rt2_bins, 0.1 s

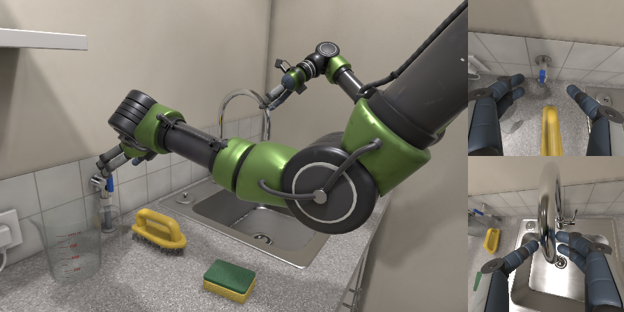R 654 -265 485, 65 24 -72, 19 -97 -16, 26, tips 0 -20 143, 12 23 146, -12 25 146. L 789 172 370, 74 0 -67, -1 -100 0, 65, tips 0 42 145, 12 -41 146, -12 -41 146. Camera 197 566 630, 53 -78 -32, -82 -58 4

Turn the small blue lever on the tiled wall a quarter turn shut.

0 128 129 127 128 128 128 191 128 127 128 128 128 128 128 128 128 128 128 129 128 128 128 122 128 128 128 128 128 128 128 128 128
